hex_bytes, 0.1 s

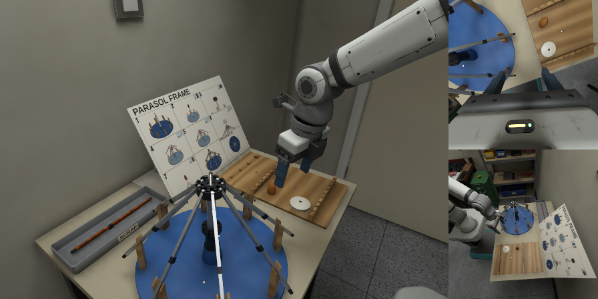R 160 366 521, -6 99 13, 79 -4 62, 78. Base. Camera 537, 0 50 86, 100 -1 0

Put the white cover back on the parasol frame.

8108DE8D98277B976549E800800800
